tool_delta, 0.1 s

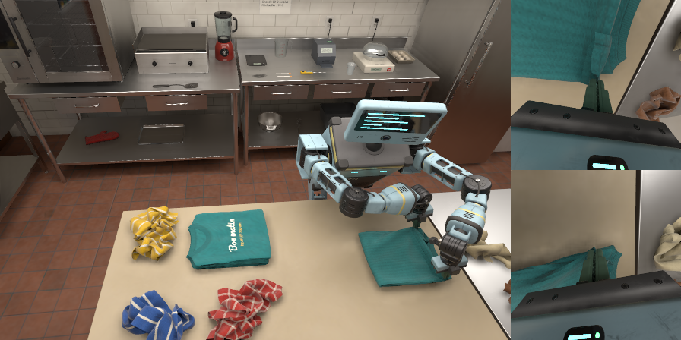R 773 1121 901, 30 95 3, 95 -30 12, 2. L 793 1119 650, 30 95 3, 95 -30 11, 2. Base. Camera 2004, 2 67 75, 100 -3 0

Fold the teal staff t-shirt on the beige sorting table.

R500499516499500500498 L500500516499500500498 B500500500
